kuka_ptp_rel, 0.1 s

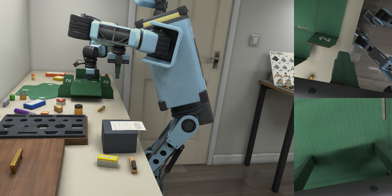R joints 106 13 -102 91 85 -77 58, 463 -10 19, -1 0 -100, 36 -93 0, 110. L joints 120 26 -97 138 92 -82 44, 276 78 128, 0 0 -100, -93 -38 0, 0. Torso joints 449. Base. Camera -108 1436 434, 15 -95 -28, -98 -18 9

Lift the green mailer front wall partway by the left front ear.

R: PTP_REL {A1 -0.10, A2 0.01, A3 -0.06, A4 0.00, A5 -0.04, A6 0.07, A7 0.00}
L: PTP_REL {A1 -1.97, A2 -0.39, A3 -2.20, A4 -0.32, A5 -3.41, A6 0.77, A7 0.38}
